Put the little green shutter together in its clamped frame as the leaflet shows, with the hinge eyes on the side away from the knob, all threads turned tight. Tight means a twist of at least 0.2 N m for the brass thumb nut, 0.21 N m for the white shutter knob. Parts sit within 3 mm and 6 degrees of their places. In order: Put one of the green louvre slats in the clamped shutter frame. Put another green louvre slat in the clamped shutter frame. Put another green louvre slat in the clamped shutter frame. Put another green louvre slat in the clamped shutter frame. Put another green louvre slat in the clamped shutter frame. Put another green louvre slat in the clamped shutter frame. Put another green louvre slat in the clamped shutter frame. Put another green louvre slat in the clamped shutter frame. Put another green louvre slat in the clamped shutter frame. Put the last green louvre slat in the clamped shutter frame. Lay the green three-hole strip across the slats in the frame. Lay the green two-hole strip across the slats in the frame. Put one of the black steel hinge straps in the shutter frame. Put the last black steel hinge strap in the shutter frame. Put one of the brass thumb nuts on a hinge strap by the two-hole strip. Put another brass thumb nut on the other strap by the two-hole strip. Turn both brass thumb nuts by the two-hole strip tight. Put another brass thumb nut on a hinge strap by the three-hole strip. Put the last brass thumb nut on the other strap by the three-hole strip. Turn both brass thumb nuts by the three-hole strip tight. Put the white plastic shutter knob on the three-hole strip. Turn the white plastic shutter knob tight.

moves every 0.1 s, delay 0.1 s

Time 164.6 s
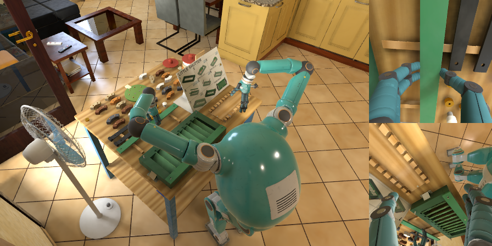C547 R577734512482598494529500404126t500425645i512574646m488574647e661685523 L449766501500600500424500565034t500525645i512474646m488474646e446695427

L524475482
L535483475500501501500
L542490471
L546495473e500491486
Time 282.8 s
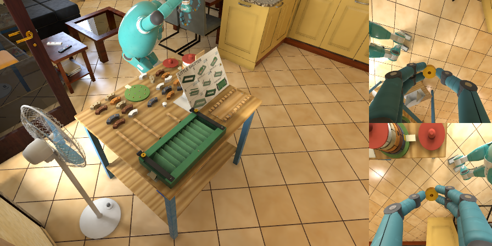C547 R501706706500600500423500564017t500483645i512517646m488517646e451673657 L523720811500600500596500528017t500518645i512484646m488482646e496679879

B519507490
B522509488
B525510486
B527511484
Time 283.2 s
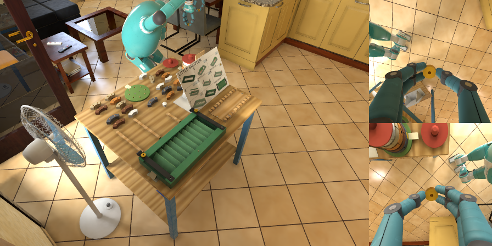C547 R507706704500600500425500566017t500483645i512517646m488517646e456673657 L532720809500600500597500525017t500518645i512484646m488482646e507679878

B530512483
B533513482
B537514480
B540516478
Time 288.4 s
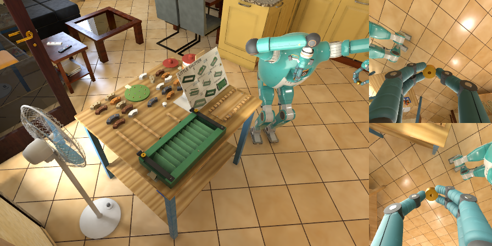C547 R659706528500600500538500593017t500483645i512517646m488517646e598673561 L766720540500600500555500417017t500517645i512484646m488482646e823679586

B521509488
B518508490
B516506491
B513505493
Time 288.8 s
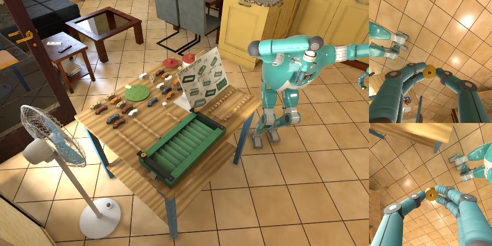C547 R660706521500600500541500591017t500483645i512517646m488517646e600673556 L767720528500600500552500415017t500517645i512484646m488482646e826679572

B509504495
B505502497
B502501498
hold
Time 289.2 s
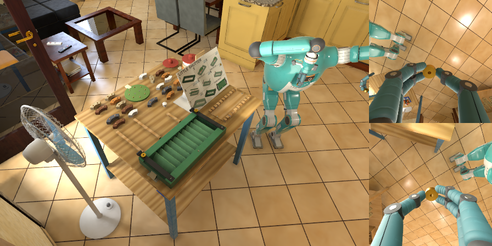C547 R660706517500600500543500590017t500483645i512517646m488517646e600673554 L768720523500600500551500414017t500517645i512484646m488482646e827679566

hold
hold
hold
B502502497
B504504492
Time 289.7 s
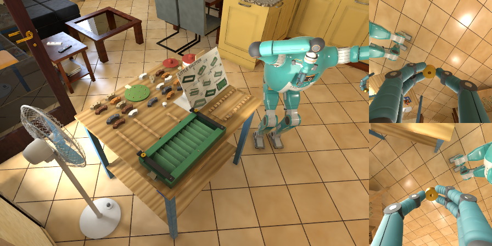C547 R660706518500600500543500590017t500483645i512517646m488517646e600673554 L768720523500600500551500414017t500517645i512484646m488482646e827679566

B507506488
B509508484
B512510480
B514512476
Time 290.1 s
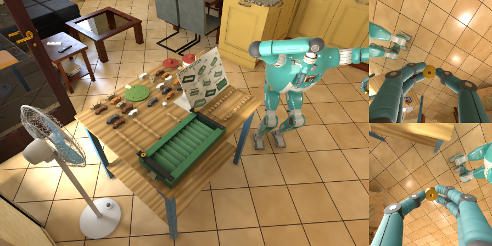C547 R659706517500600500546500589017t500483645i512517646m488517646e600673555 L766720518500600500548500412017t500517645i512484646m488482646e827679559

B516514472
B518516468
B521518464
B524520460
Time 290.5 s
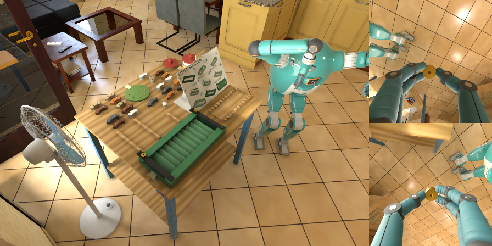C547 R656706515500600500553500585017t500483645i512517646m488517646e601673558 L763720507500600500540500408017t500517645i512484646m488482646e827679543

Ri500496499m500492497 B526521456
B527523453
B529524450
B531526446
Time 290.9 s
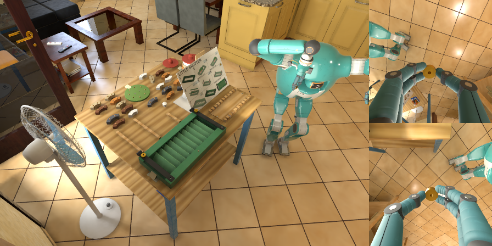C547 R651706511500600500564500577017t500483645i512517646m488517646e602673561 L757720490500600500528500404017t500517645i512484646m488482646e825679517

B534527443
B536529440
B537530437
B538531435
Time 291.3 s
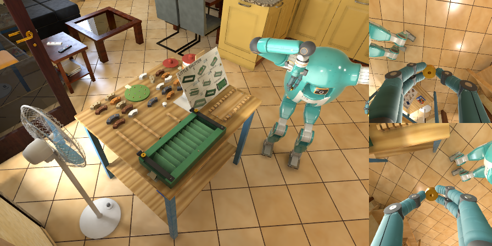C547 R644706509500600500576501565017t500483645i512517646m488516646e604673566 L745720470500600500511500401017t500517645i512484646m488482646e816679485

B540532433
B541533431
B542533428
B544534426
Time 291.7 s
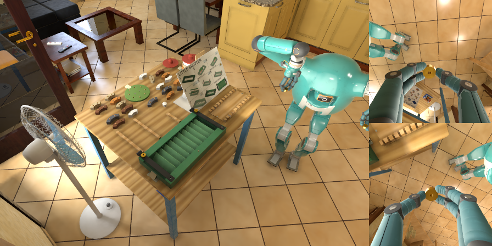C547 R636706507500600500588501548017t500483645i512517646m488516646e608673571 L726720448500600500491500400017t500517645i512484646m488482646e799679449

B545535425
B545536424
B546537423
B546537422
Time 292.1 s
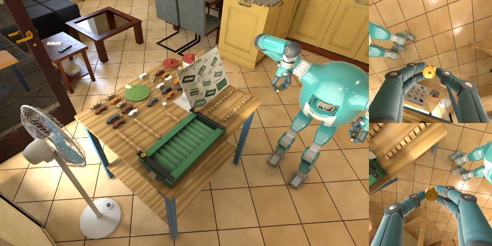C547 R626706507500600500596501527017t500483645i512517646m488516646e614673576 L700720430500600500468500405017t500517645i512484646m488482646e772679413

B547537421
B547537421
B548537421
B547537421
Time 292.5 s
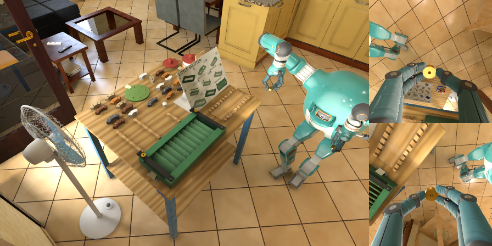C547 R616706510499600500600501504017t500483645i512517646m488516646e620673579 L670720416500600500447500415017t500517645i512484646m488482646e735679384

B547537421
B547537422
B546536422
B546536423
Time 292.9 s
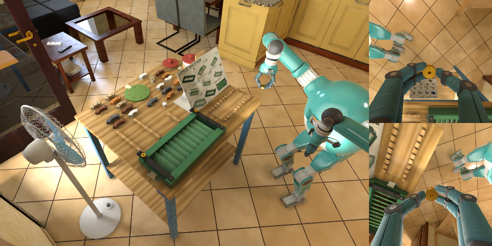C547 R606705514499600500598501480017t500483645i512517646m488516646e627673581 L637720411500600500428500430017t500517645i512484646m488482646e692679364

B545535425
B544535426
B543534427
B542533429
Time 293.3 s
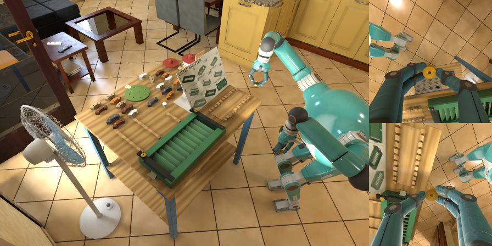C547 R599706521499600500591501458017t500483645i512517646m488516646e635673581 L605720413500600500414500449017t500517645i512484646m488482646e648679355

B540532432
B539532434
B537530437
B536529439
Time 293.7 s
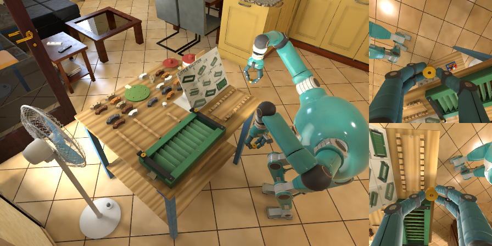C547 R593706529500600500580500440017t500483645i512517646m488516646e641673580 L577720422500600500405500468017t500517645i512484646m488482646e607679356

B534528442
B532527445
B530525449
B528523452
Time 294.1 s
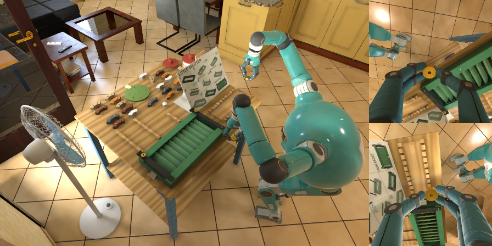C547 R590706536500600500568500427017t500483645i512517646m488516646e646673577 L555720434500600500401500485017t500517645i512484646m488482646e573679363

B526522455
B524520458
B522518462
B520517466
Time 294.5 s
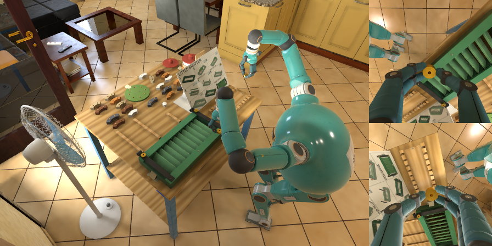C547 R588706542500600500557500418017t500483645i512517646m488516646e650673575 L539720446500600500400500499017t500517645i512484646m488482646e547679373

B517515470
B514513474
B512511479
B510509483
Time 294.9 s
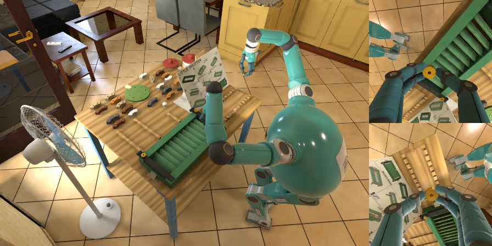C547 R588706546500600500549500413017t500483645i512517646m488516646e652673573 L530720455500600500400500508017t500517645i512484646m488482646e531679382

B508507487
B505504491
B503502495
hold
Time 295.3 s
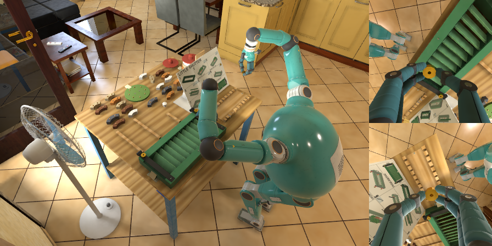C547 R587706547500600500545500411017t500483645i512517646m488516646e653673572 L526720459500600500401500513017t500517645i512484646m488482646e524679386

hold
hold
R497505492500494500500 L495503493500493500500
R493512484500488500500 L488507485500485500500
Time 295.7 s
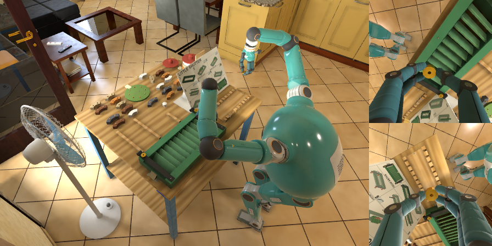C547 R588706548500600500545500411017t500483645i512517646m488516646e653673572 L526720459500600500401500513017t500517645i512484646m488482646e524679386

R487519472500481500500 L478513475500478500500
R483525462500476500500 L471517467500472500500
R481529458500473500500e469500493 L468519463500468500500
R481529458500473500500e467500491 L468520462500468500500
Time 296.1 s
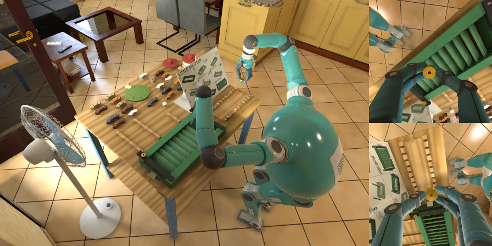C547 R583714536500600500567500426017t500483645i512517646m488516646e645674572 L517725449500600500402500482017t500517645i512484646m488482646e525684376

R481529458500473500500e463503490 L468520462499468500500
R481529458499473500500e461505488 L467519462499468500500
R481530458499473500500e460508486 L467519463500468501500
R481530458500473500500e459509483 L468520462500468501500
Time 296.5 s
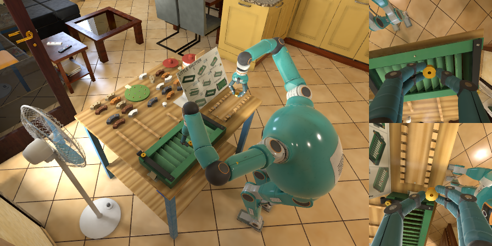C547 R574726518500600500591500459017t500483645i512517646m488516646e629675567 L503734433501600500422501437017t500517645i512484646m488482646e529690364

R481529458500474500500e459511480 L468519462499469500500
R481529458500474500500e460512477 L468519462499469500500
R481529458499473500500e461515475 L468520463500468501500
R482528459499473501500e464516474 L468519463500468501500
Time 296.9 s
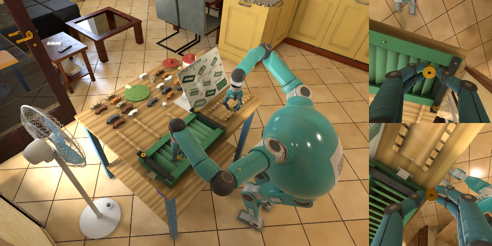C547 R566740500501600501600499498017t500483645i512517646m488516646e611680558 L489743416501600500460500408017t500517645i512484646m488482646e533695357

R484526463499474501500e469517476 L472518467499468500500
R487523470500474501500e474517478 L477516474499470501500
R491517481500479500500e483513485 L485512483499475501500
R495509490500485500500 L492508491500482501500
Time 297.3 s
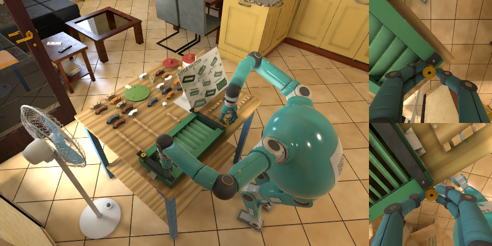C547 R559751483500600500593500538017t500483645i512517646m488516646e597687547 L476751402500600500507500400017t500517645i512484646m488482646e534696355

R498504496500492501500 L497503497500491500500
hold
hold
L500500500500500501500
